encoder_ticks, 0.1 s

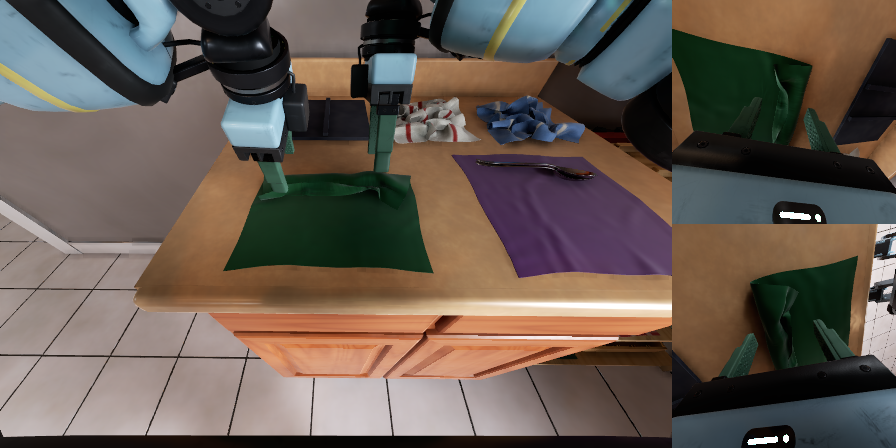R joints 145 12 -91 64 119 -109 -31, 547 -64 970, -26 0 -96, -96 3 26, 79. L joints 142 25 -79 104 91 -101 -14, 516 77 971, 30 2 -95, 95 -5 30, 60. Torso joints 261. Base. Head 0 49. Camera 236 0 1159, 66 0 -75, 0 -100 0
3701,2181,1008,2781,3404,806,1692,79,3665,2331,1149,3232,3088,896,1894,60,261,0,0,2048,2048,2601

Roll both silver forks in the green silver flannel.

3700,2181,1007,2780,3404,806,1692,79,3674,2309,1127,3139,3160,889,1836,65,262,0,0,2048,2050,2601
